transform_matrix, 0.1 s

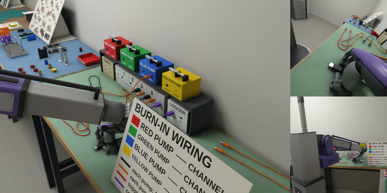R 594 65 796, -26 -11 -96, -39 92 0, 9, tips 18 28 104, 18 67 104, 7 36 86, -8 32 78, -18 32 70. Base. Camera 596 -807 1530, 16 84 -51, 98 -20 -1
matrix: -0.883 -0.393 -0.258 0.594 -0.378 0.920 -0.106 0.065 0.279 0.004 -0.960 0.796; gripper: 0.009; thumb: 0.018 0.028 0.104; index: 0.018 0.067 0.104; middle: 0.007 0.036 0.086; ring: -0.008 0.032 0.078; little: -0.018 0.032 0.070
base: 0.000 0.000 0.000

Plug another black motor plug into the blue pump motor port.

matrix: -0.883 -0.393 -0.258 0.593 -0.378 0.920 -0.108 0.065 0.280 0.002 -0.960 0.792; gripper: 0.005; thumb: 0.018 0.032 0.104; index: 0.018 0.064 0.104; ring: -0.009 0.032 0.077; little: -0.018 0.033 0.071
